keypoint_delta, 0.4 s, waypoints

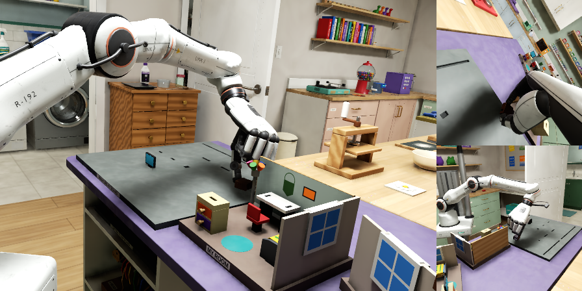R 101 314 877, -15 96 -22, 80 -1 -60, 13, tips 21 41 176, 22 90 178, 9 61 95, -14 58 84, -30 58 76. Base. Camera 378, 2 26 96, 100 -10 0

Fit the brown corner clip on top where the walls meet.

R500494500511499492489499508t501512497i502488497m500501495r499502496l500501497 B500500500
